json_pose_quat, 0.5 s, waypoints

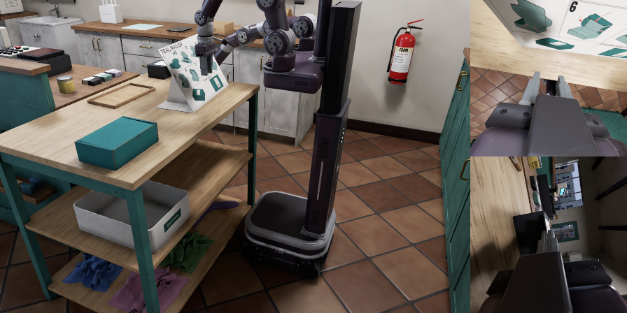R 782 -130 77, 90 44 0, -1 0 100, 0. L 387 190 164, 0 0 -100, 1 -100 0, 35. Base. Camera -379 1553 602, 37 -79 -49, -91 -42 0
{"right": {"position": [0.782, -0.130, 0.077], "rotation": [0.375, 0.371, 0.600, 0.602], "gripper": 0.000}, "left": {"position": [0.387, 0.190, 0.164], "rotation": [0.001, 1.000, 0.003, -0.002], "gripper": 0.035}, "base": [0.000, 0.000, 0.000]}

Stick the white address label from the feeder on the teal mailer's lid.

{"right": {"position": [0.652, -0.219, 0.151], "rotation": [0.374, 0.370, 0.602, 0.601]}, "left": {"rotation": [0.001, 1.000, 0.003, -0.001]}}
